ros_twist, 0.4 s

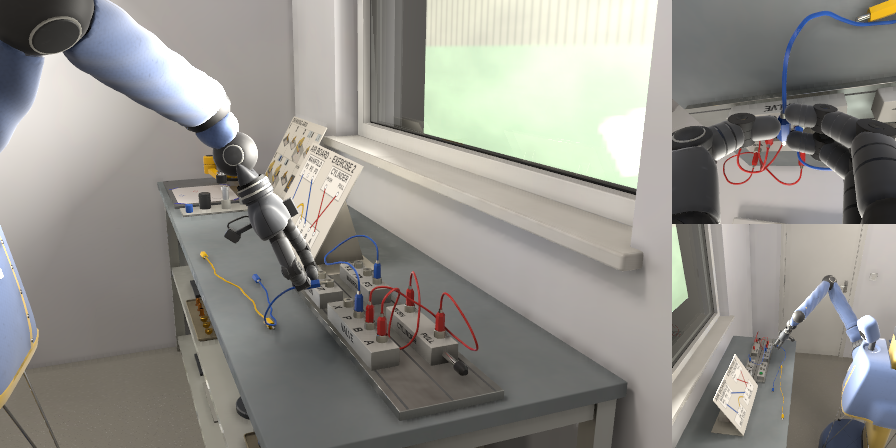R 723 -201 125, 43 -15 -89, 18 98 -8, 5, tips 0 -15 159, 15 10 161, -15 14 161. Base. Camera 573 -1284 538, 18 95 -27, 98 -19 -1

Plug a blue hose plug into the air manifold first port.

twist: {linear: {x: -0.005, y: 0.142, z: 0.050}, angular: {x: -0.55, y: -0.16, z: 1.34}}
gripper: {position: 0.000}
thumb: {thumb_x: 0.000, thumb_y: 0.006, thumb_z: -0.004}
index: {index_x: 0.000, index_y: -0.002, index_z: -0.001}
middle: {middle_x: 0.000, middle_y: -0.006, middle_z: -0.005}
cmd_vel: {linear: {x: 0.000, y: 0.000}, angular: {z: 0.000}}
